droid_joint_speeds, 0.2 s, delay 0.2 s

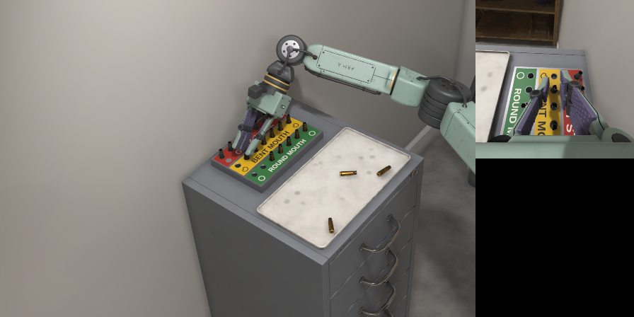R joints 42 80 -72 67 -65 82 -68, 865 61 843, 4 71 -70, 100 0 6, 19. Torso joints 578. Base. Camera -59 950 1998, 54 -50 -68, -74 -66 -10

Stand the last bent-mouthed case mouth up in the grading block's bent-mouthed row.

[0.23, 0.20, -0.07, 0.58, -0.32, 0.24, -0.78, 0.84, 0.000, 0.000, 0.000, 0.00]
